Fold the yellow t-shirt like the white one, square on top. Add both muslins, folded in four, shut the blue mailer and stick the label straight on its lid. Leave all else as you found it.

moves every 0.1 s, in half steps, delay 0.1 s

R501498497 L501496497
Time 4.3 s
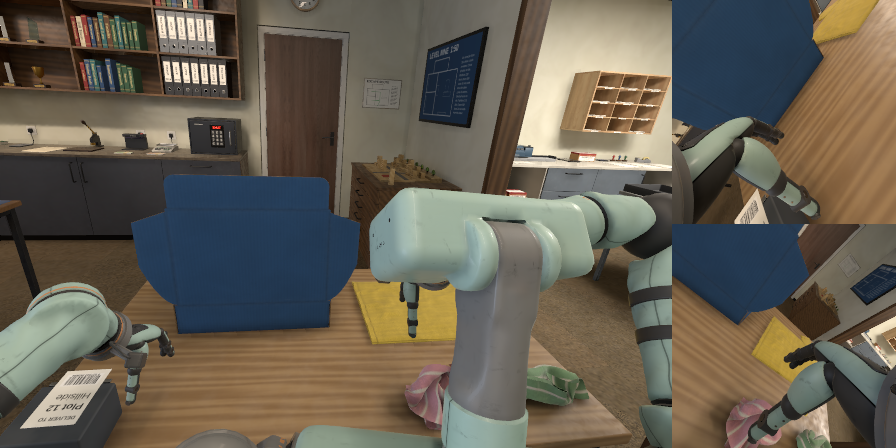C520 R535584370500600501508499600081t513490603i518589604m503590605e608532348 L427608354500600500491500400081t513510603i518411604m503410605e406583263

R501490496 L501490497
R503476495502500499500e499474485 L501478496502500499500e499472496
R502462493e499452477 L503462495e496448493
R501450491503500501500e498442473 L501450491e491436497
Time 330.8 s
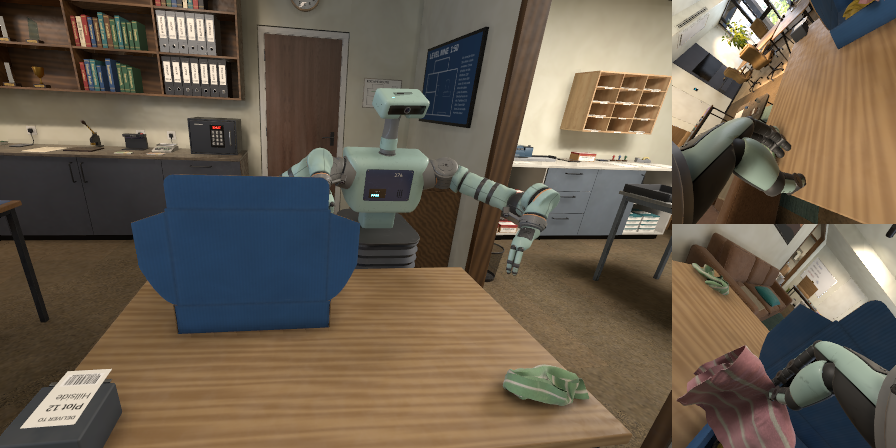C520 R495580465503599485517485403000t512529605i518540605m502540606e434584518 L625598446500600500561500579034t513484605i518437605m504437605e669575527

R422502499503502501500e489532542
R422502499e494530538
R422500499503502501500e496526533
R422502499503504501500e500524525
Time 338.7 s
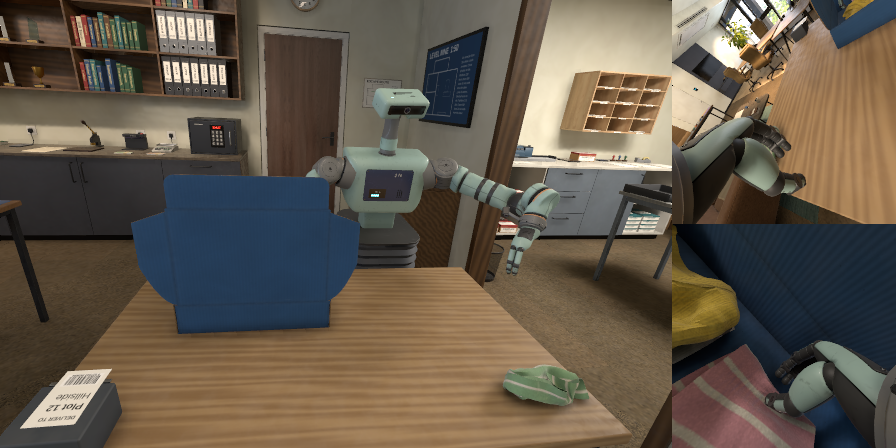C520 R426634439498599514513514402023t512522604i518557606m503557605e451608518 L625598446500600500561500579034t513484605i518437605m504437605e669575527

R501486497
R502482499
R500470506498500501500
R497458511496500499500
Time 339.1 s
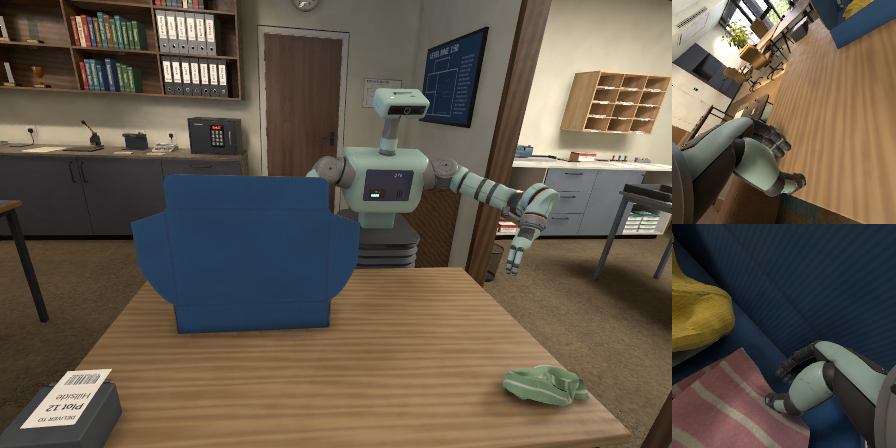C520 R426631438498599514513514402022t513522604i518557605m503557605e451607517 L625598446500600500561500579034t513484605i518437605m504437605e669575527

R496452514496500499500
R499450515496500499500
R497450518494500500500e498496501
R496450520494500500500
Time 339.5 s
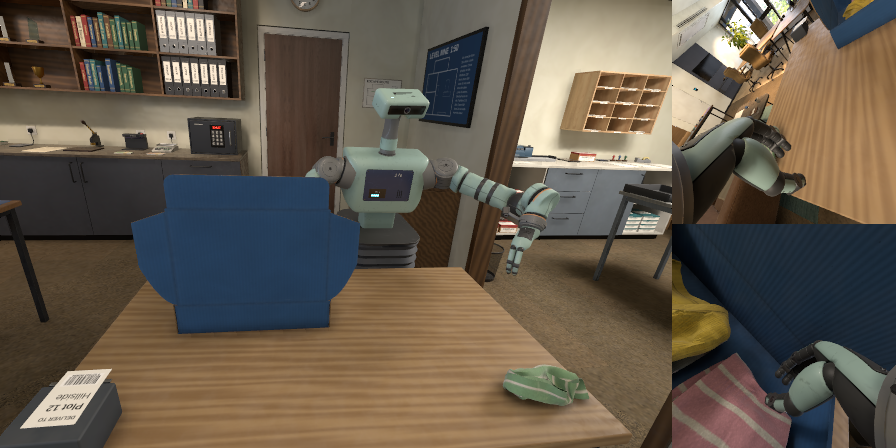C520 R425621440498600510513510401022t513522604i518557605m503557605e449606518 L625598446500600500561500579034t513484605i518437605m504437605e669575527

R495448523493500498500
R496448525493500498500
R496448525494500500500
R495448523494500500500
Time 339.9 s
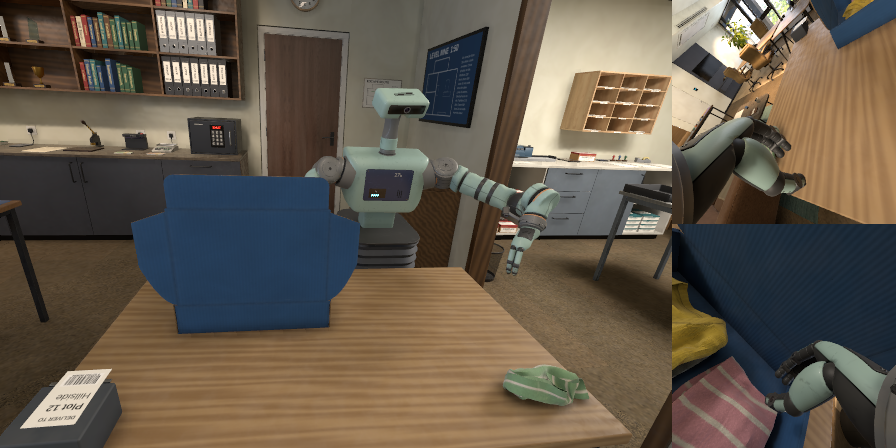C520 R424610445499600504513504401022t513522604i518557605m503557605e447605520 L625598446500600500561500579034t513484605i518437605m504437605e669575527

R497450522493500498500
R497454522495500497500e490490501
R497470516497500499500e495494497
R500486506
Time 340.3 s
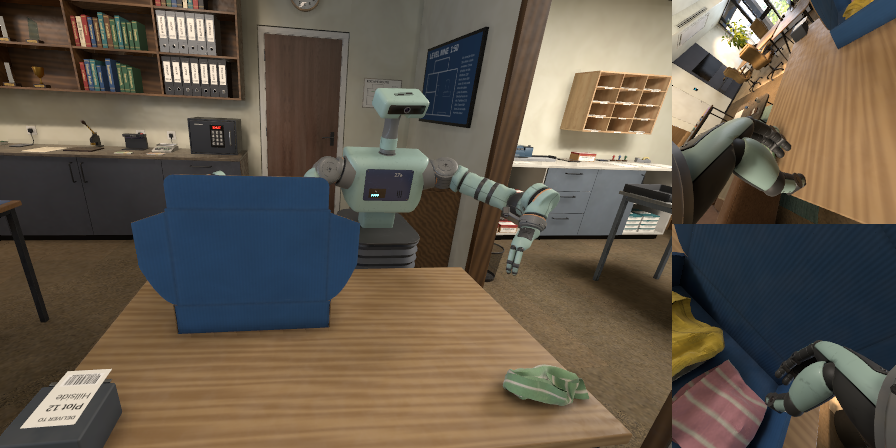C520 R423601449500600500513500401022t513522604i518557605m503557605e444603521 L625598446500600500561500579034t513484605i518437605m504437605e669575527

hold
hold
R528488510497498499500t500497500i500503500m500502500 L506498498500492500500t500498500i500502500m500502500
R558480517496496499500t500496500i500504500m500504500 L509498495499484503500t500494499i500503499
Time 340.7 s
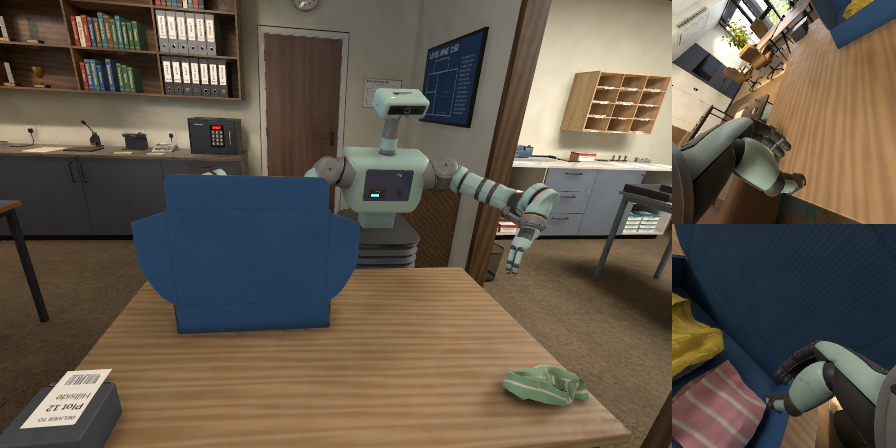C520 R424600449500600500513500401022t513522604i518557605m503557605e444603521 L625598446500600500560500580034t513484605i518437605m504437605e669575527

R568476520496494499500e508516510 L510498492497482503500t500498500i500502500
R570476519496494499500e506512506 L510500492498482501500
R569478517496494499500e503508508 L510500492498482501500
R567478518497494497500e499504509 L510500492496482501500
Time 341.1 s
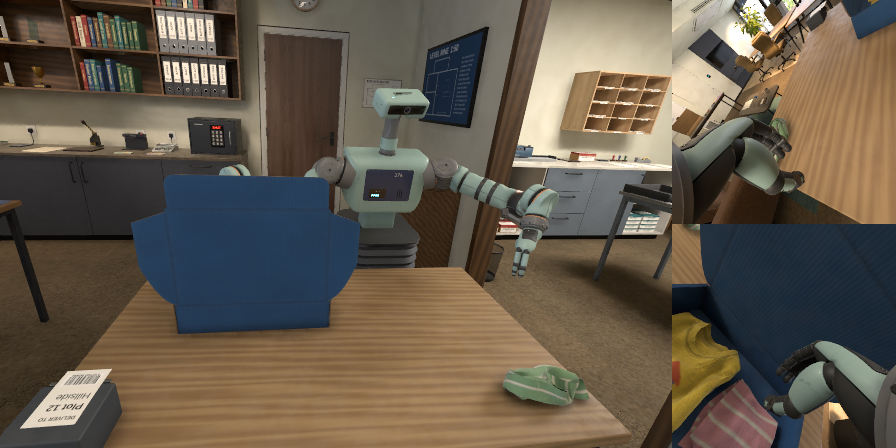C520 R438596453500600496517496401030t512519604i518561606m503561605e444606524 L627598443499600499549502587030t513481604i518440605m504439605e669575527

R567476518497496497500e496500506 L510500492496482501500
R567476518495496497500e495498504 L510500492496482501500
R568476520495494497500e496498501 L510500492498482501500
R569478517497494499500e499494496 L508498493498482501500
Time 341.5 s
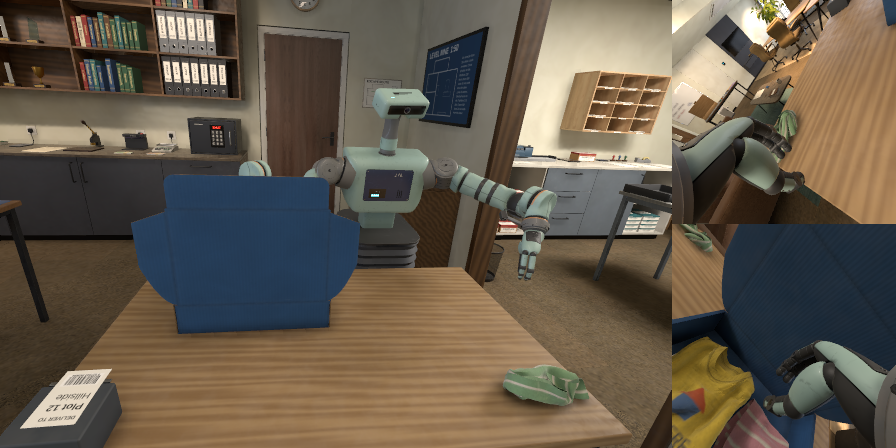C520 R453591456501600492520492402030t512518604i518561606m503561605e443606526 L629599441498600496536504593030t512482604i518440605m504439605e669576528

R578486512497494499500e505496490 L508498491496482501500
R587494507497492497500e511500484 L508500491496484501500
R592498505499492496500e516502478 L508502491496484499500
R592496505499494498500e520498472 L510500491496484499500
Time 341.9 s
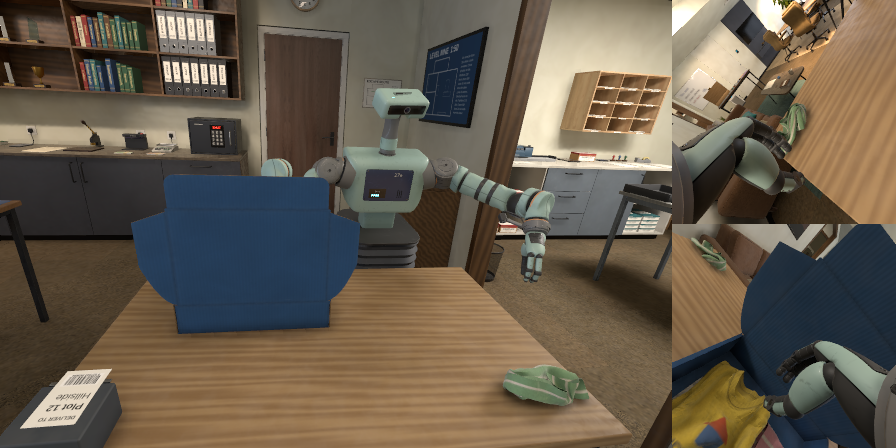C520 R470589458502600491524490404030t512518604i518561606m503561605e443606525 L631599439498600494524506597030t512482604i518440605m504439605e669576528

R592496503497494499500e523496469 L508500491496484501500
R592496503497492499500e527498466 L508500491496484501500
R592496505497492499500e532498462 L508500491496484499500
R592496505497492499500e535496461 L508500491497484499500
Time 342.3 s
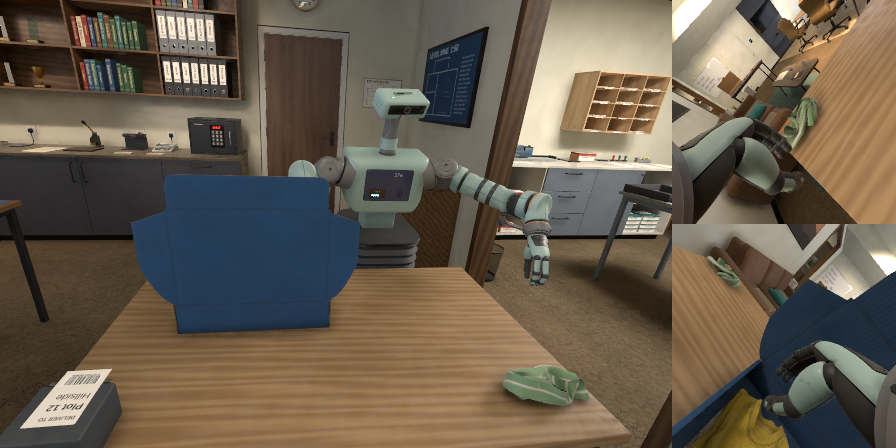C520 R490589459502599489529489405030t512518604i518561606m503561605e447605519 L632600436499600491512509599030t512482604i518440605m504439605e668576527

R592498503499494498500e539496460 L508500491497484499500
R592498503499494496500e546498460 L508500491496482499500
R592496503497492497500e552498460 L508500491496482501500
R590496506497492499500e556498460 L508500491496484501500
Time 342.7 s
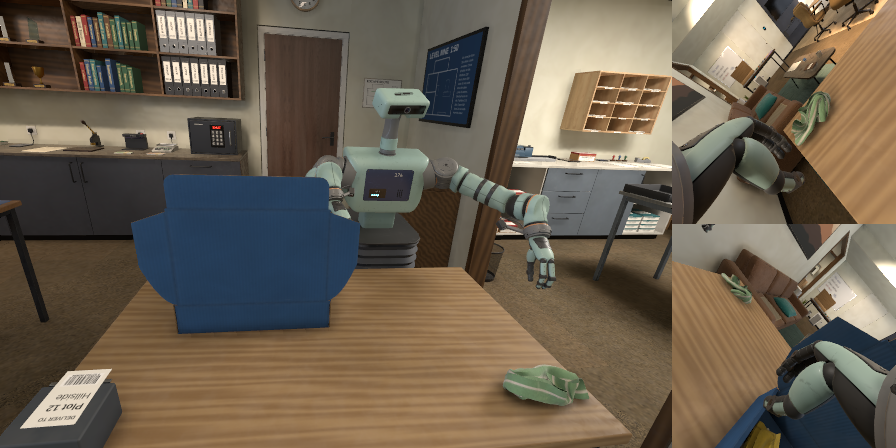C520 R511589459504599488533488407030t512518604i518561606m503561605e455603510 L634601433500599489499511599030t512482604i518440605m504439605e667577526

R590496506497494499500e559498462 L508500491496484499500
R589496502497494499500e565500466 L508500491496484499500
R577504485497494497500 L505500490497484499500
R565510468497494497500 L505500490497484499500
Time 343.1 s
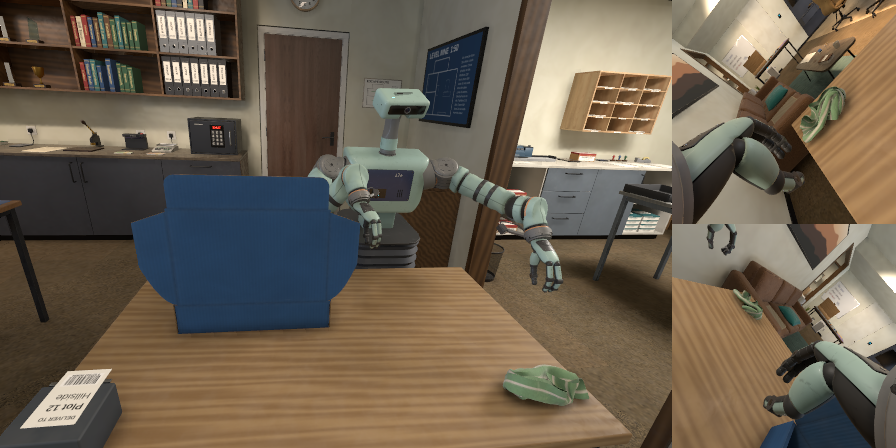C520 R531589459504599487538486409030t512518604i518561606m503561605e468602502 L636601431502599486487514598030t512482604i518440605m504439605e666578525

R558516460497494497500 L503502491497484499500
R558516458497494499500 L503502491497484499500
R558514458497496499500 L505502490497484499500
R558514458497496497500 L505500490497484499500
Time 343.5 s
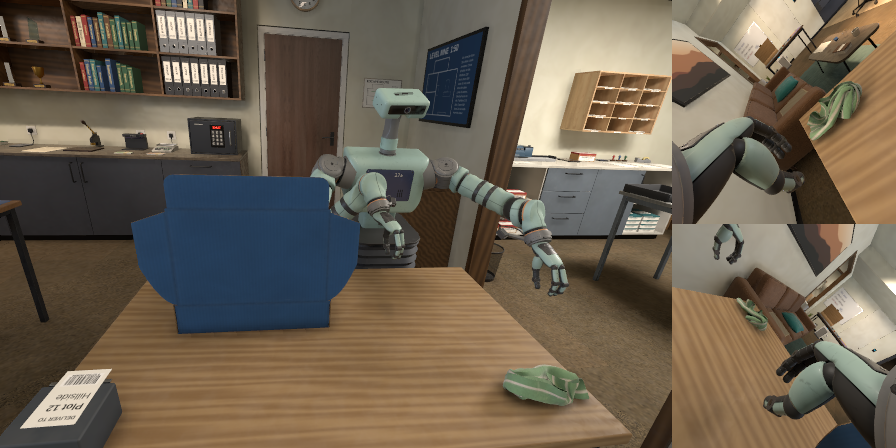C520 R544593450506599486542485410030t512518604i518561606m503561605e481604499 L638603428504599485475515596030t512482604i518440605m504439605e664578523

R558516458497496497500 L504500492497484499500
R557516456495496497500 L504502492497484499500
R557516456495494497500 L503502491497484499500
R558514458497494497500 L503500491497484497500
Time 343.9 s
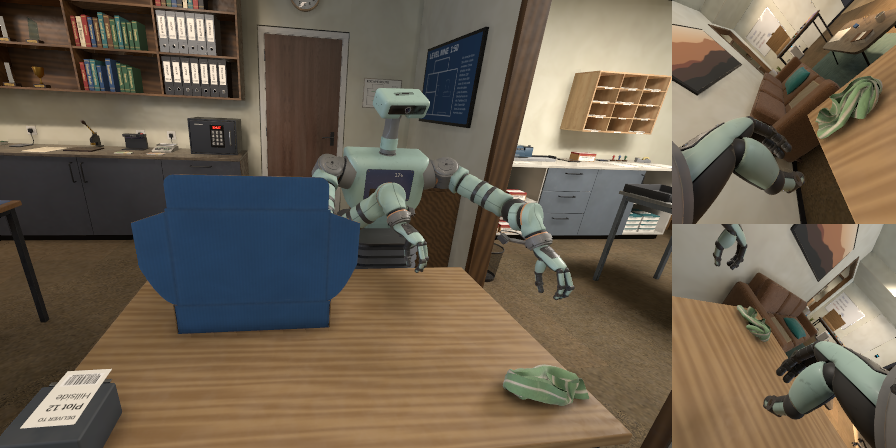C520 R558597440507598484544483412030t512518604i518561606m503561605e490602496 L639604425506599484463517591030t512482604i518440605m504439605e661579520

R558514458497496497500 L505500490495484497500
R557514456495496497500 L505502490496484499500
R557516456495496497500 L503502491497484499500
R552514460497496497500 L504500492497484499500
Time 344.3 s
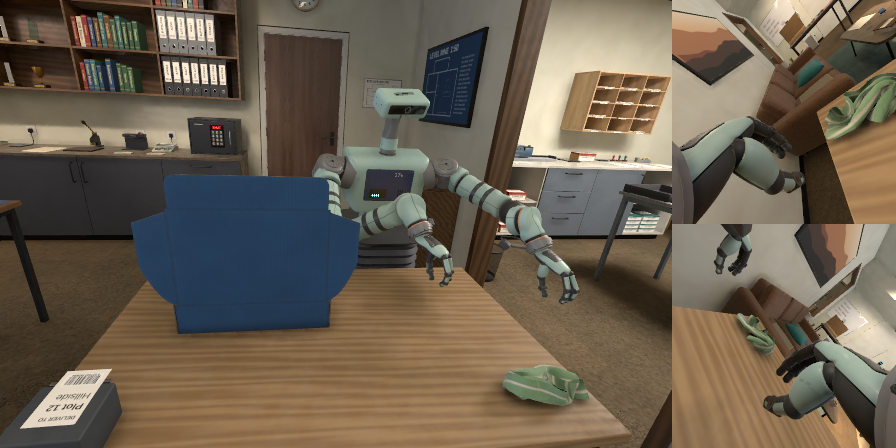C520 R572601431509598483547481414030t512518604i518561606m503561605e499597493 L640605423509598483452519586030t512482604i518440605m504439605e658580518

R530508475 L501498496
hold
R496496501
hold
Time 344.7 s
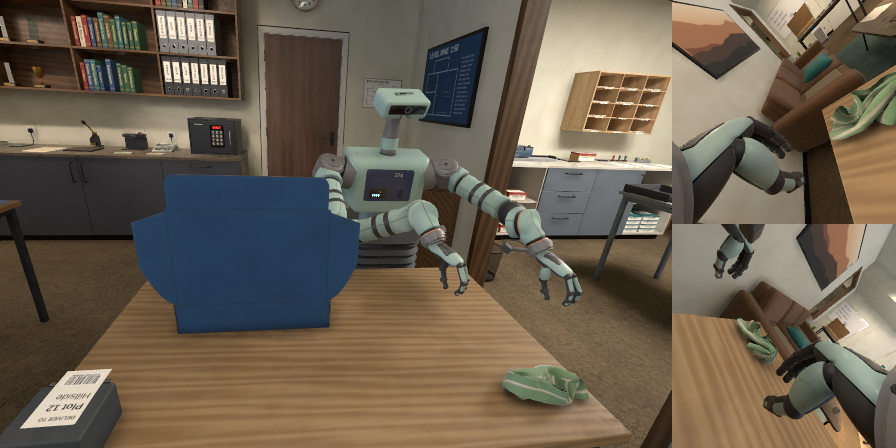C520 R578603426510598482548480415030t512518604i518561606m503561605e505593492 L641605421511598483448520583030t512482604i518440605m504439605e655580516

hold
hold
R496498501 L501498502500498500500
R496498501
hold
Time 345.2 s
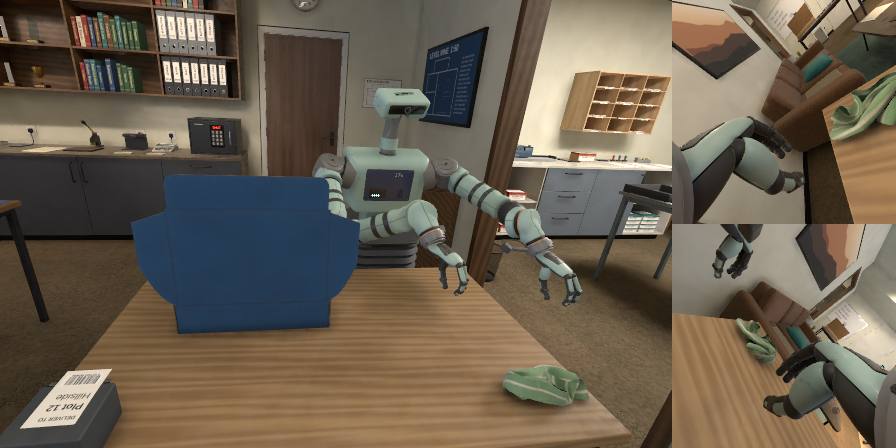C520 R577603426510598482548479415030t512518604i518561606m503561605e504594492 L641605421511598483447520583030t512482604i518440605m504439605e655580516

hold
Re488486489
Re468460475
R496496501e458440468
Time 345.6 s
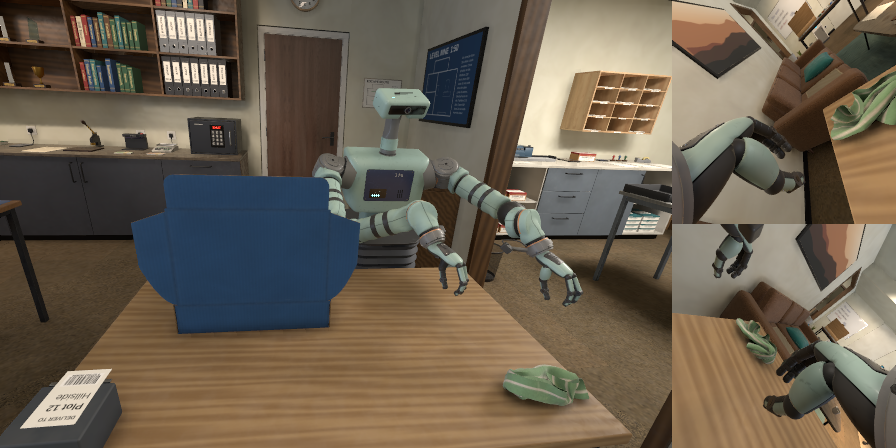C520 R578603426510598482548479415030t512518604i518561606m503561605e503593491 L641606421511598483447520582030t512482604i518440605m504439605e655581516

R496494501e460428469
Re466424473
Re476422478
Re484420482 L499496503
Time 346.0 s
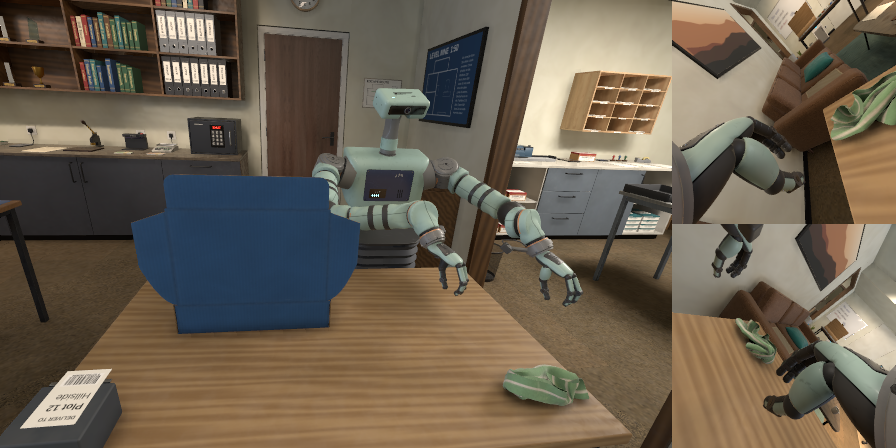C520 R577603426510598481548479415030t512518604i518561606m503561605e494578485 L641605421511598483447520582030t512482604i518440605m504439605e655581516

R499494503e491418486
Re499420492
Re503446497
hold
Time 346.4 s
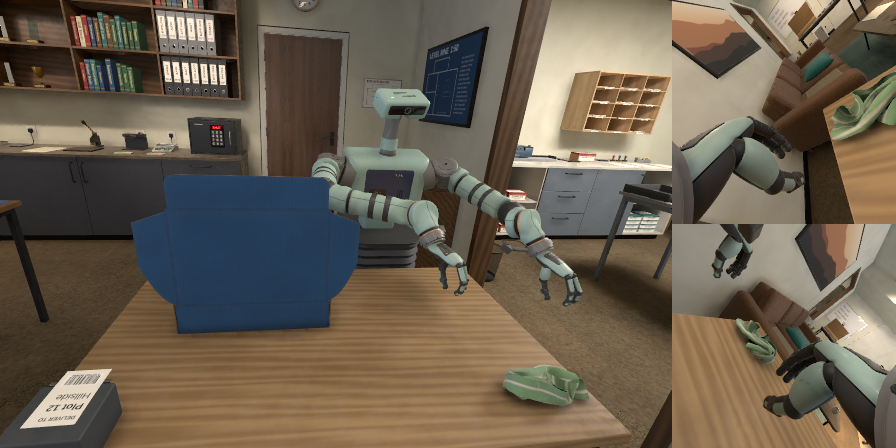C520 R577603426510598482548479415030t512518604i518561606m503561605e492560482 L641605421511598483447520582030t512482604i518440605m504439605e655581516

R497498503
hold
hold
R499496503 L499494503
R499494503
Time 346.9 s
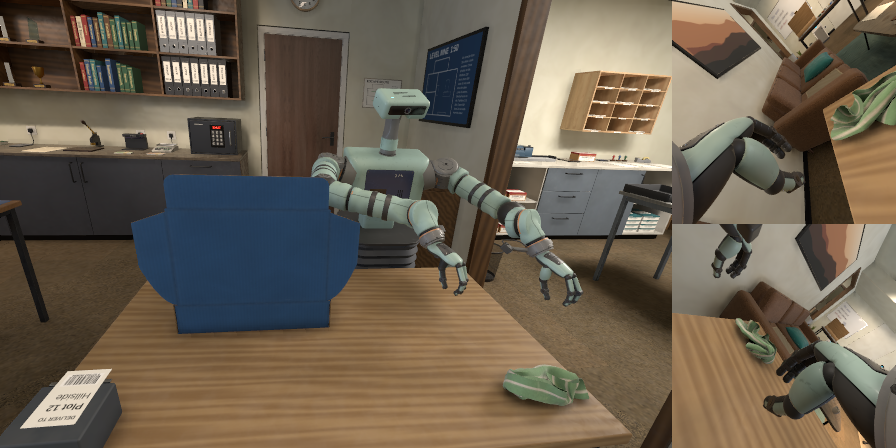C520 R577603426510598482548479415030t512518604i518561606m503561605e492558482 L641605421511598483447520582030t512482604i518440605m504439605e655581516

Re501504496 L499494503e502504493
R499494503e499512490 L497494503e504514488
Re496518487 Le506524485
Re496518487 L498492501e505526484
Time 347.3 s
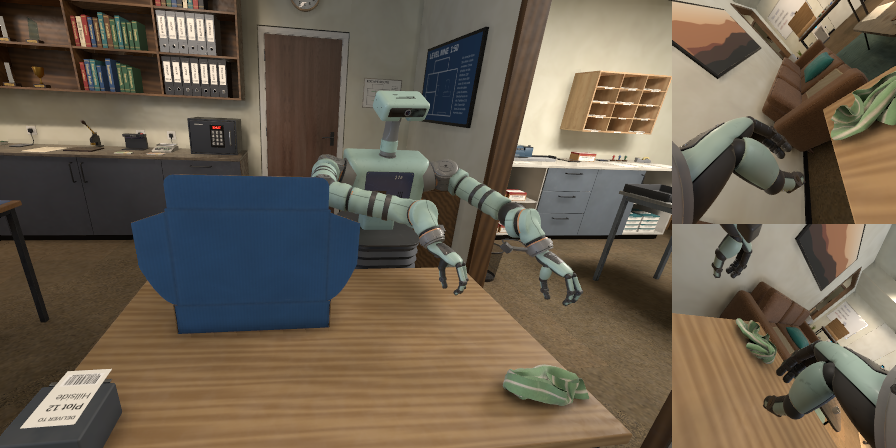C520 R577603426510598482548479415030t512518604i518561606m503561605e491559481 L641605422511598483447520582030t512482604i518440605m504439605e656582515

Re495520485 Le507528483
Re495522485 Le506530481
Re497524484 L499494503e504530482
R499494503e497522486 Le503526482
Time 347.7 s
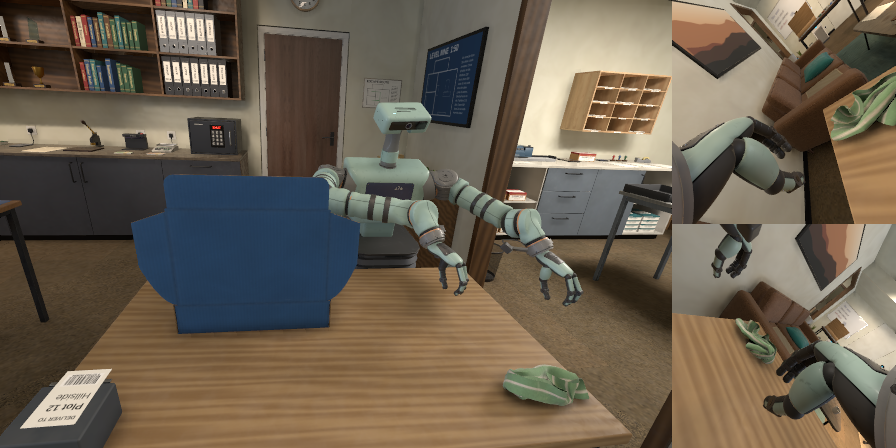C520 R577603426510598482548479415030t512518604i518561606m503561605e490563477 L641605421511598483447520582030t512482604i518440605m504439605e659588512

R499496503e498520488 L499496503e501522485
R499498503e501516491 Le500518487
Re502514493 L497498503
L497498503
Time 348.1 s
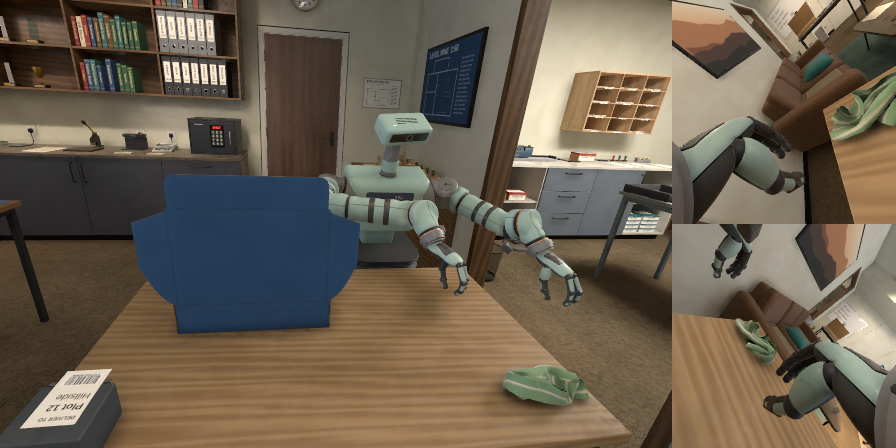C520 R577603426510598482548479415030t512518604i518561606m503561605e489566475 L641605421511598483447520582030t512482604i518440605m504439605e660593509

L499496503
hold
hold
hold
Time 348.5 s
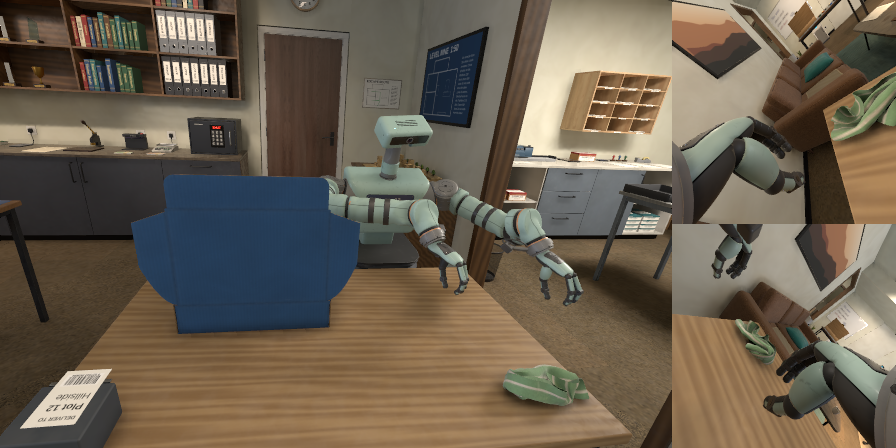C520 R577603426510598482548479415030t512518604i518561606m503561605e489567475 L641605421511598483447520582030t512482604i518440605m504439605e660594509

R499498503
R499496503 L499494503
R497494503e501508496 Le499508490
Re499516490 L497494503e501518485
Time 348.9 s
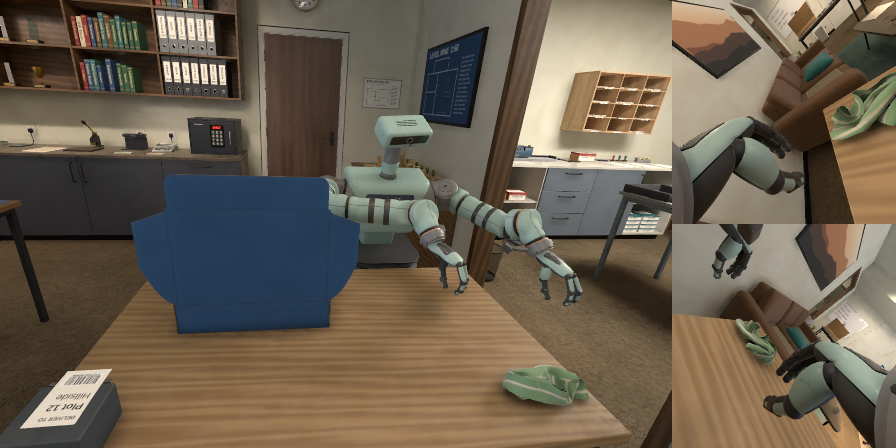C520 R577603426510598482548479415030t512518604i518561606m503561605e489567475 L641605421511598483447520582030t512482604i518440605m504439605e660594509

Re500522487 Le502526480
Re501522485 Le501526478
Re501526485 Le503528476
Re501526485 Le503530476
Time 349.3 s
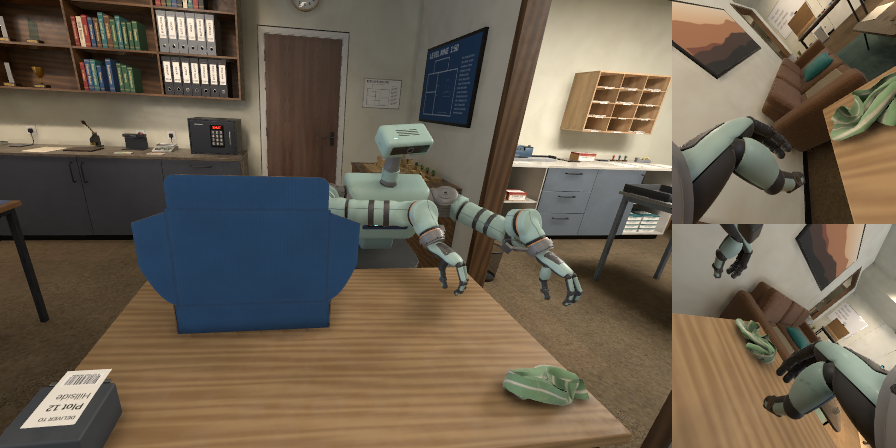C520 R577603426510598482548479415030t512518604i518561606m503561605e488571472 L641605421511598483447520582030t512482604i518440605m504439605e661599505

R499494504e503526484 L497494505e501528477
R499496503e504524486 L499496503e499524479
Re503520489 Le498520482
R499498503 L497498503
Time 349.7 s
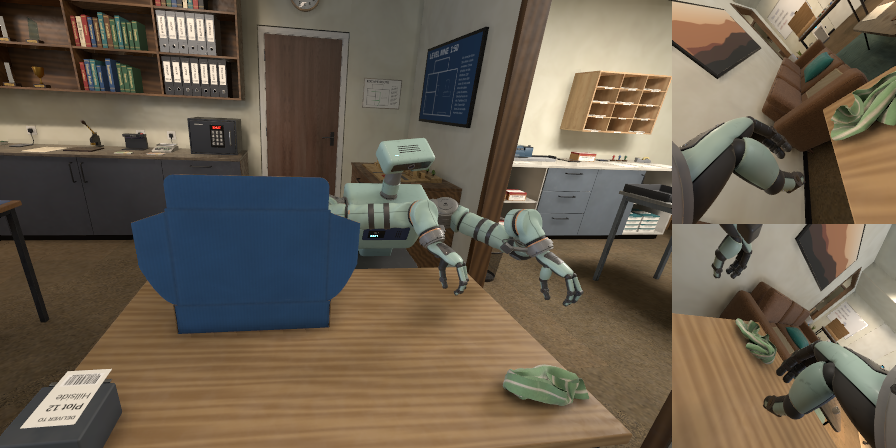C520 R577603426510598482548479415030t512518604i518561606m503561605e488576469 L641605421511598483447520582030t512482604i518440605m504439605e662604501

hold
hold
hold
hold
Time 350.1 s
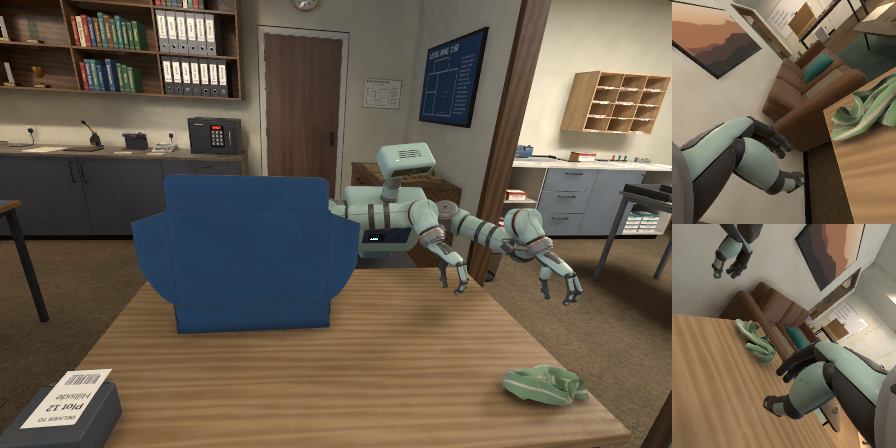C520 R577603426510598482548479415030t512518604i518561606m503561605e488576469 L641605421511598482447521582030t512482604i518440605m504439605e662605500

hold
L495500497503512495500t500499500i500502500m500502500
L492500494503524491500t500497500m500501500
L489500493503530491500t501489498i500507499m500504499
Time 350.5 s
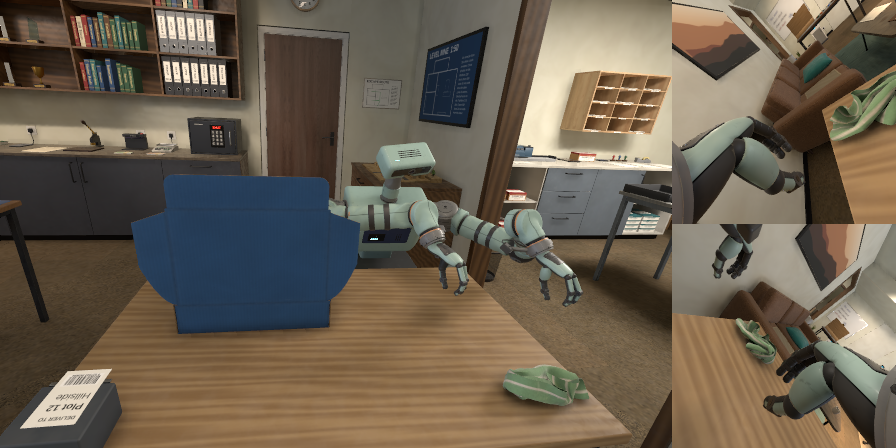C520 R577603426510598482548479415030t512518604i518561606m503561605e488576469 L641605421512598483450521584030t512482604i518440605m504439605e662606500

L491500490503530491500t500497500i500502500m500501500
L491502490505528490500t500501500i500499500
L489502491504528488500
L489500491503528491500
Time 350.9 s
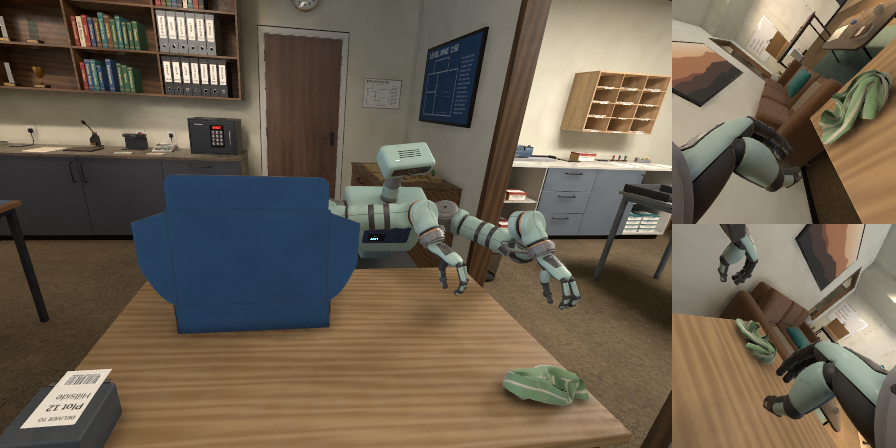C520 R577603426510598482548479415030t512518604i518561606m503561605e488576469 L639606418515597483472520594022t513477604i518443605m504442605e662607500

L489500493503528491500
R499496503 L489502493503530491500
L491502490503530491500
L491502490503528491500
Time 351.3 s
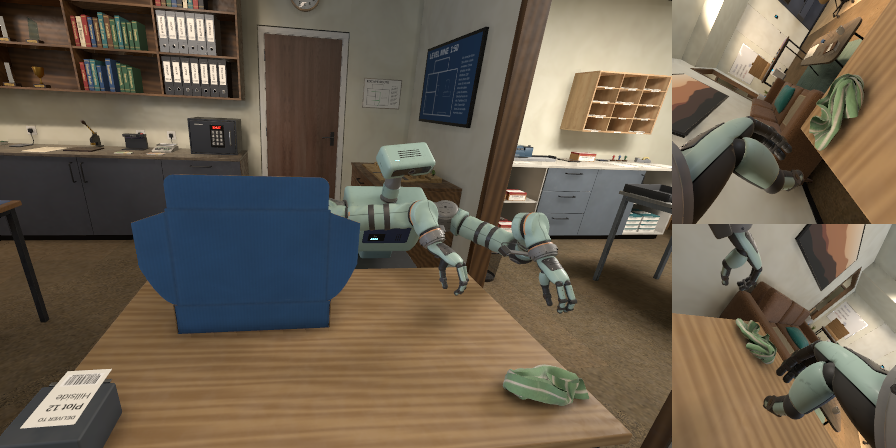C520 R577603426510598482548479415030t512518604i518561606m503561605e488576469 L637607416519597482495519598026t513479604i518441605m504442605e662607500

L489500493505528490500
L489500493504528488500
L491500490503528489500
L491500490503528491500
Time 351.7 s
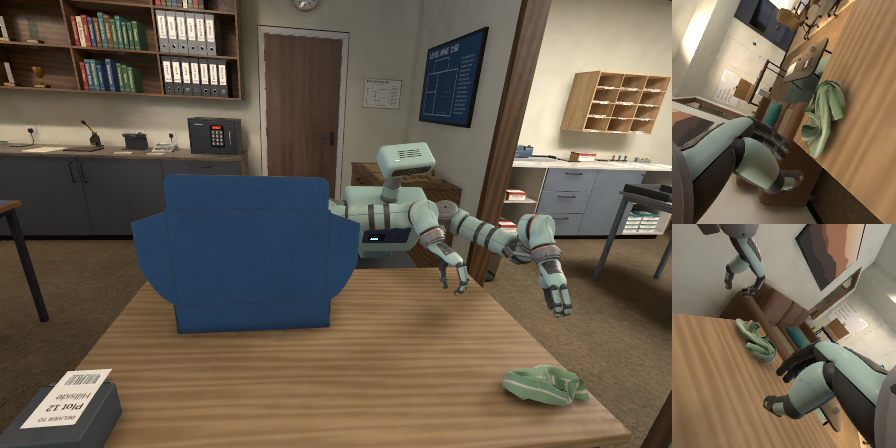C520 R577603426510598482548479415030t512518604i518561606m503561605e488576469 L636608414523595481518515597026t513480604i518441605m504442605e661607499

L489500493503528491500
L489502493503528491500
L491502492503528491500
L491506490499528490500
